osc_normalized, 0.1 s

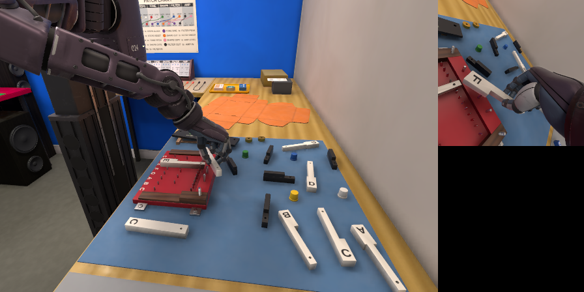R 403 -295 93, 0 0 -100, 92 38 0, 8, tips 13 29 105, 20 49 106, 6 50 105, -8 33 50, -18 33 45. Base. Camera 487 -765 374, -13 88 -46, 99 14 -2

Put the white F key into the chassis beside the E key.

[-0.056, 0.043, -0.005, -0.006, 0.000, 0.184, 1.00, 0.000, 0.000, 0.000, 0.000, 0.000, 0.000, 0.000, 0.000, 0.000, 0.000, 0.000, 0.000, 0.000, 0.000, 0.000, 0.000, 0.000, 0.000]
